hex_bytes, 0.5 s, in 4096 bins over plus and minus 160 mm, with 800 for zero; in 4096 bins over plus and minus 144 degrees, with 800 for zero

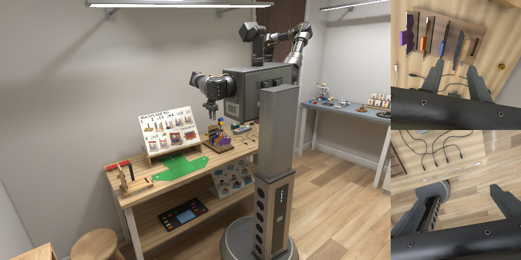R 561 307 1792, 0 100 0, 88 0 47, 110. L 95 592 1705, 1 100 -1, -53 2 85, 40. Base. Camera 840, -3 37 93, 100 8 0

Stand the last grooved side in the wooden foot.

80080080080080080000077786F82C800800800A3B800800800
